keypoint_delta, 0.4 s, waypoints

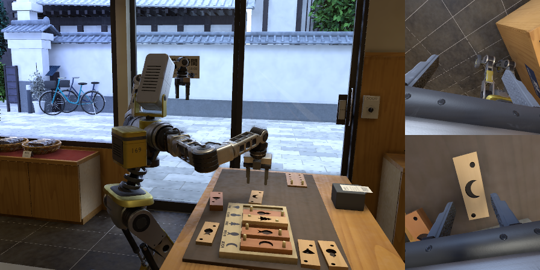R 236 465 1429, 5 98 21, 97 0 -23, 61. L -121 183 2176, 0 100 0, 55 0 -83, 110. Base. Camera 1403, 0 19 98, 100 -2 0

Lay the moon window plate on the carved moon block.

R502571513 B500500500
